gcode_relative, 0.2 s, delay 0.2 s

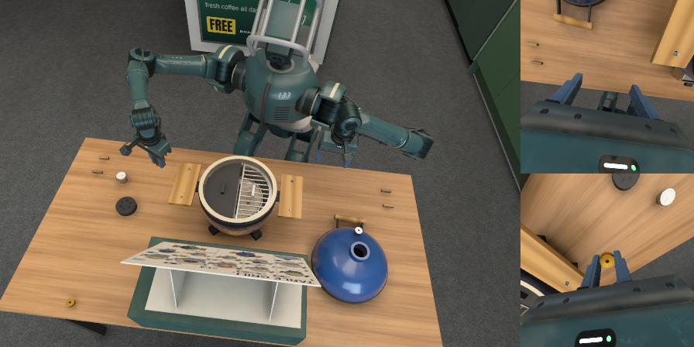R 505 -226 960, 1 0 -100, -12 -99 0, 24. L 255 302 1002, 2 0 -100, 26 -97 0, 85. Base. Camera 961 322 1879, -52 -20 -83, -43 90 5

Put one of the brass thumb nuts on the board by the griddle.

T1 G91 G1 X-3.8 Y37.8 Z10.4 A-0.1 B0.0 C9.5 S0.0
